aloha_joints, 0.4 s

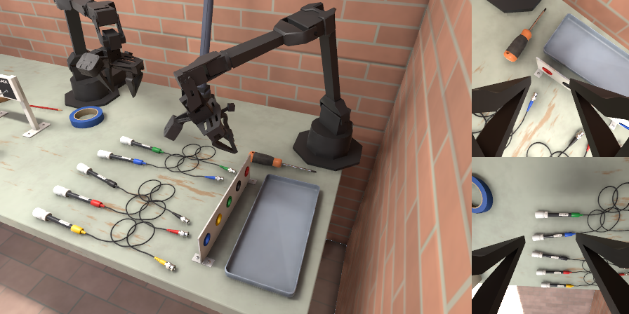R joints 58 21 66 0 99 56, 291 -92 204, -5 -7 -100, -4 100 -7, 66. L joints 44 18 87 -11 103 -13, 334 256 144, -20 45 -87, 85 52 8, 50. Camera 935 519 628, -72 -30 -62, -38 92 0
[0.769, 0.306, 1.514, -0.188, 1.796, -0.226, 0.76, 1.021, 0.358, 1.148, 0.004, 1.720, 0.986, 1.00]

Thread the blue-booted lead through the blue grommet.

[0.861, 0.424, 1.460, -0.236, 1.815, -0.366, 0.76, 1.020, 0.358, 1.148, 0.004, 1.720, 0.986, 1.00]
